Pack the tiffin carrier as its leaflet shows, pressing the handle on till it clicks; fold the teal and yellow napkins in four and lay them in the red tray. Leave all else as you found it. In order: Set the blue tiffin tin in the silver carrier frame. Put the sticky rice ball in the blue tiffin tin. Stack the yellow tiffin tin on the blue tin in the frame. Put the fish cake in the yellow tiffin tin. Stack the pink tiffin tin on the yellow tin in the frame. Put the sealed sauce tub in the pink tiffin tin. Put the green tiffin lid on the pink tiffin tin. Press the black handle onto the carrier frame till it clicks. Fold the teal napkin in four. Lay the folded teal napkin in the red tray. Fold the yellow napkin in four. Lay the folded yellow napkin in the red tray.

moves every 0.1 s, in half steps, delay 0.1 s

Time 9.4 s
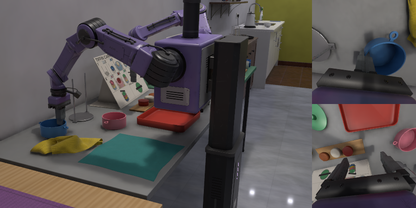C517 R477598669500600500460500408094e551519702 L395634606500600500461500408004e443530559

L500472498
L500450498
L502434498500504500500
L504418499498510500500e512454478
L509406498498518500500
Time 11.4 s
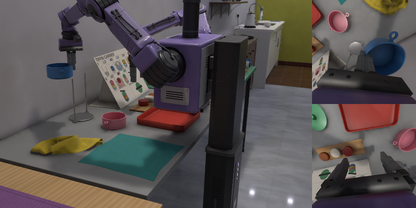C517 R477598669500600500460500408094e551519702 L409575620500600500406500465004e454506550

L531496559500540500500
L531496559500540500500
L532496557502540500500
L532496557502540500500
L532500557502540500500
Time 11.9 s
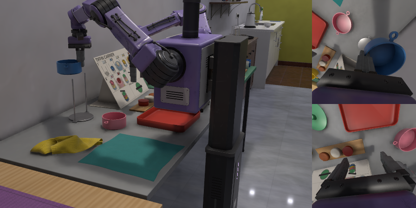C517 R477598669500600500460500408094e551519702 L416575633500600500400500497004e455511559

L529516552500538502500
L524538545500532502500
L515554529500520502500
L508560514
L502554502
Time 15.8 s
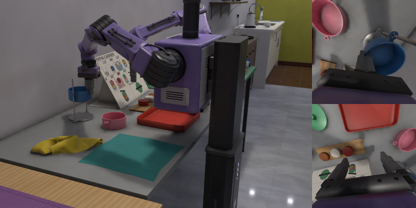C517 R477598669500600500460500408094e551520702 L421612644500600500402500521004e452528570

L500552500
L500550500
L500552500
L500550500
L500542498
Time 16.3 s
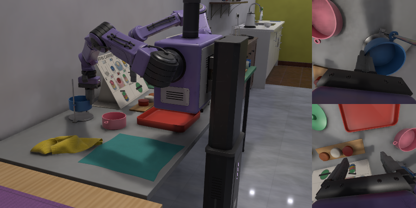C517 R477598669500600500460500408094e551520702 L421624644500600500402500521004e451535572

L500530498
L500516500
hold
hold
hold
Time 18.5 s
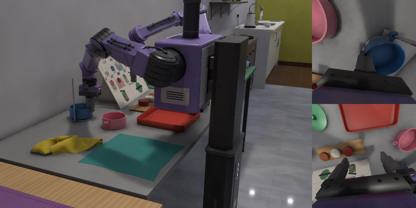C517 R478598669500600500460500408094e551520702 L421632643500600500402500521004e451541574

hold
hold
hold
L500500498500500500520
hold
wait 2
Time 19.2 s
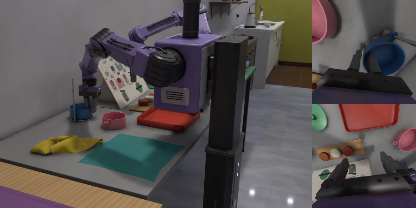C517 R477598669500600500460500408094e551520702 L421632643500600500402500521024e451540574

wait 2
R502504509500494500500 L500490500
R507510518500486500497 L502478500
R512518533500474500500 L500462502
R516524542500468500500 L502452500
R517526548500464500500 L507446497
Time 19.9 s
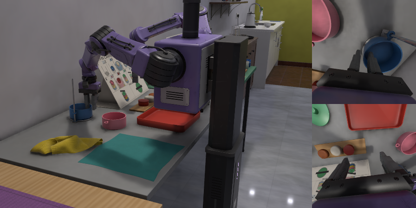C517 R479600673500600500470500404091e553522703 L421628643500600500402500521024e451538574

R517526548500462500497 L516444493
R517526548500462500500 L529448485
R517528548502462500500 L543456478
R517528548502462500500e535554511 L555466470
R517526548502462500496e531556508 L562474465
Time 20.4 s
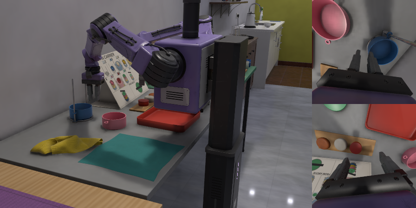C517 R483607685500600500500500400088e561534707 L427617641500600500402500521024e453527570

R515526548500462500500 L562478461
R515526548500462500500 L562482455498502498500
R517528548500462500500 L553486445498504498500
R517528548502464500496 L547490438498506500500
R517528548502464500500 L536494431500508500500
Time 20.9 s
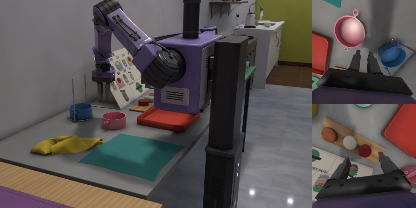C517 R486613696500600499530499405080e568546708 L441612631500600500403500523024e457513563

R515528548502462500500 L526496428500510500503e496464446
R515538548500462500500 L519498424500512498500e493470444
R514548545500464500500 L515500421498512498500e494472444
R512558535502474500500 L515502421498512500500e500474445
R508562522502482500497 L517500422498512500500e502474445
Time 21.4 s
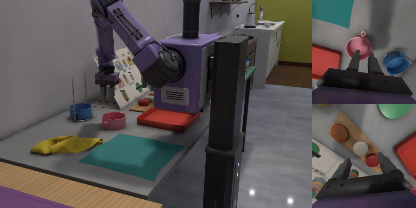C517 R490622707500600499556500417080e573555707 L446611614500600500405500531027e457504551

R504562511502492500497 L517500424498512500500e502476445
R501560504 L514500425500512500500
R500550502 L512500435500510500500
R498538500500500500500 L509500451
R500520500 L505500473498504500500
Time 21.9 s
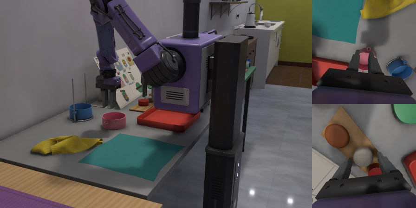C517 R491635709500600500561500421077e570552708 L450611597500600501408500539027e458498538

R500510500
R500502500 L500500498
hold
hold
hold
hold
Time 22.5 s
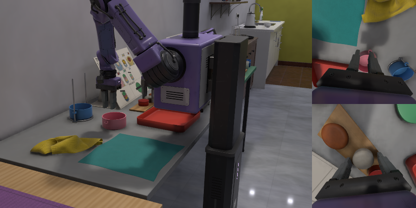C517 R491637709500600500561500421077e568550708 L450611595500600500409500540027e459498536

R500500500500500500497
R500500500500500500496
hold
R500500500500500500497
hold
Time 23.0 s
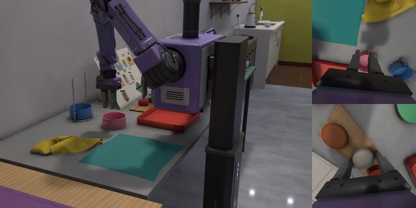C517 R491637709500600500561500421070e568550708 L450611595500600500409500540027e459498536

R500500500500500500497
hold
R500500500500500500497
hold
R500498498500500500497
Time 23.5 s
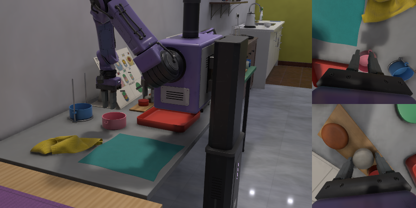C517 R491637709500600500561500421064e568550708 L450611595500600500409500540027e459498536

hold
R500500500500500500497
hold
R500500500500500500497
hold
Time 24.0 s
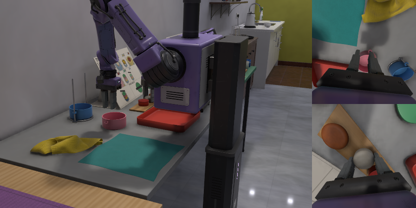C517 R491637709500600500561500421057e568550708 L450611595500600500409500540027e459498536

hold
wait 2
R500488500
R500474500500500500497
R500454498500500500496
R497442493500500500509
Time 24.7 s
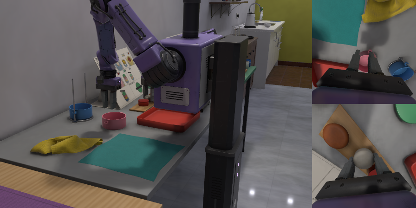C517 R491635709500600500561500421056e569551708 L450611595500600500409500540027e459498536

R485436481500500500497
R470438464500500500509
R454446444e444422506
R441458427e422412503
R434466418e409414497
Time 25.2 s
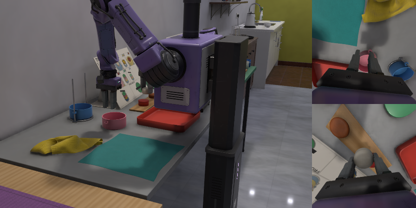C517 R486622703500600500561500421055e567546708 L451611595500600500409500540027e459498536

R433470414e404424490
R433470414e406432482
R433470416e407444476
R431468415e410452472
R431468415e411458467
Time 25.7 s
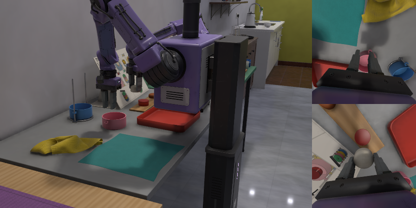C517 R471615684500600501561500421055e546528705 L450611595500600500409500540027e459498536

R431468415e414462461
R433470416e417466457
R433468416e419472454
R430468417e420476450
R428470419e423482446
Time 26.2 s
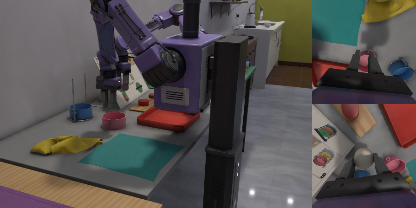C517 R456608665500600500561500421055e526519696 L450611595500600500409500540027e459497536

R425472424500500500500e425488445
R421476436e427498443
R414480449e429508446
R409484464
R405488478
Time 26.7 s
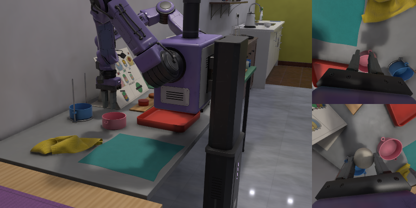C517 R439602649501600500561500421055e509517683 L450611595500600500409500540027e459498536

R405494494
R406498502
R407502507
R411508507
R436526506
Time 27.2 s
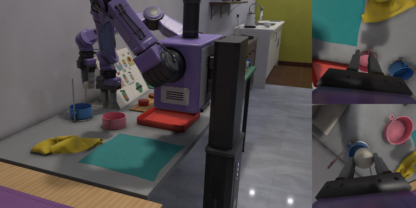C517 R417601646501600500561499421055e494525671 L450611595500600500409500540027e459497536

R462546505e473548483
R485560505
R495564505
R499566504
R500564502
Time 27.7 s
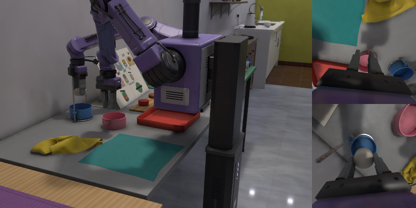C517 R408611646501600500561500421055e487535666 L450611595500600500409500540027e459497536

R500554500
R500540502
R502522500
hold
hold
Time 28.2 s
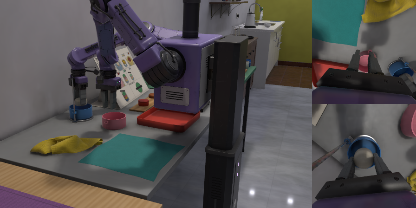C517 R408622646500600500561500421055e486540665 L450611595500600500409500540027e459497536

hold
R500506500
R500516500
R500530500
R500538500
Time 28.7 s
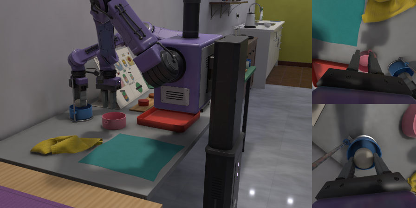C517 R408624646500600500561500421055e485541665 L450611595500600500409500540027e459498536

R498542502500500502500
R498540500
R500534500
R500526500e500520502
hold
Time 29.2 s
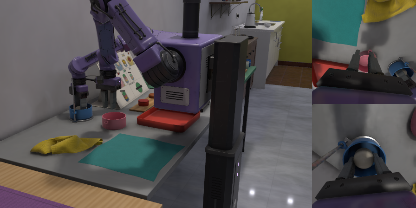C517 R408633646500600500561500421055e484546664 L450611595500600500409500540027e459497536

hold
hold
R502500500
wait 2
R500500500
R500502500
R500504500
R500504500
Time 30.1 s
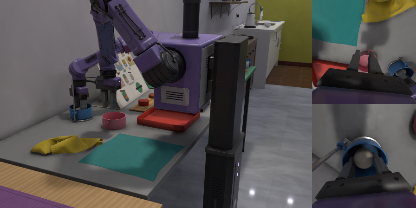C517 R408635647500600500561500421055e484548664 L450611595500600500409500540027e459498536

R500506500
R500506498
R500500500
hold
hold
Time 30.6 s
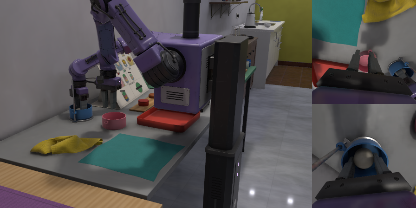C517 R408635647500600500561500421055e484548664 L451611595500600500409500540027e459498536

hold
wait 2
R500500498500500500510
R500500498500500500508
hold
hold
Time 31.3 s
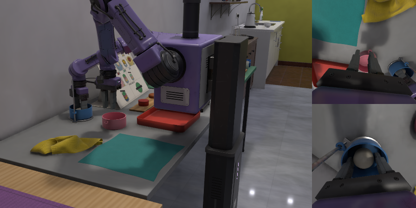C517 R408635646500600500561500421063e484548664 L450611595500600500409500540027e459498536

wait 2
R500482500
R502462500
R500436500
R502420500
R500408500
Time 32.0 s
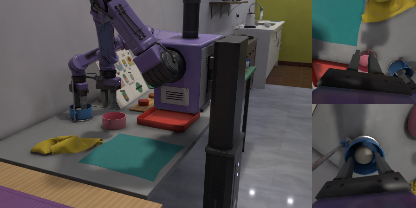C517 R408628646499600500561500421063e485544665 L450611595500600500409500540027e459498536

R500406500
R500406500e513460505
R506408499
R527422499
R554442496
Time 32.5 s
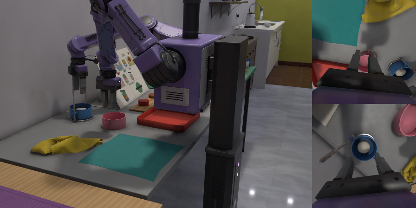C517 R409606646499600500561501421063e488533666 L450611595500600500409500540027e459498536

R584468498
R602486497e566444558
R614498500e572452561
R615504506498504498497e575460557
R610508521498508498500e577468554
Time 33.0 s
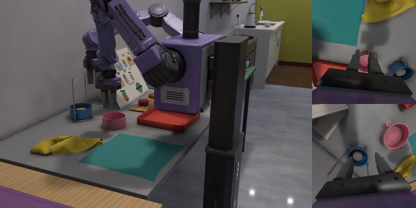C517 R431600646499600500561501420063e504518679 L450611595500600500409500540027e459498536

R605510538498514498500e579476554
R595512559500520498500e581486554
R584514573500524498495e582494552
R576518582500526498500e580504548
R573518585500528498497e583508546
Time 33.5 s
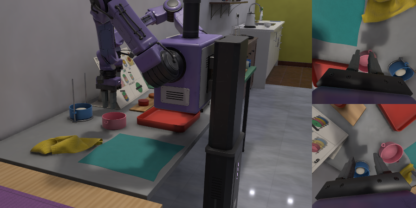C517 R451603658499600500550501413055e519515690 L450611595500600500409500540027e459498536

R573518587500528498500e585514543
R573516587500530498497e588518539
R573518587500528498500e589524535
R572518589500528498497e592530532
R572518589500528498500e592536528
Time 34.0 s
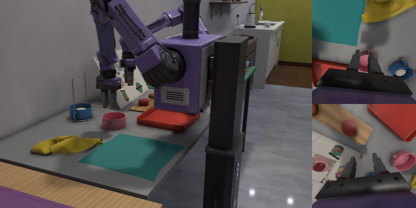C517 R468606679499600500527500404046e544520701 L450611595500600500409500540027e459498536

R572518589500530498497e595544524
R573516587500530498500e594552520
R571518585500528498497e591560515
R556514568500522498500e571554510
R542512549500516498500
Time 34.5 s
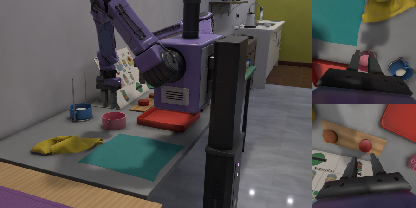C517 R483610697499600499507499400040e562529705 L450611595500600500409500540027e459498536

R530508534500510498500e540560506
R527508532500510498500e545628511
R527508532502510498497e542674506
R538510548502516498500e539678489
R554514567502522498497e542634473
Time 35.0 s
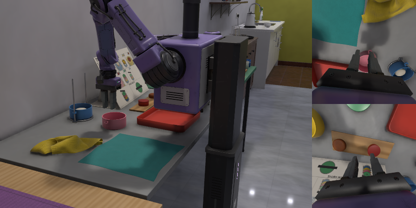C517 R489611705499600499499499400037e573552707 L450611595500600500409500540027e459498536

R570518583500526498500e549584467
R575518588500528498497e547556466
R576516590502530498500
R574518590502530498500
R573522587500528498500
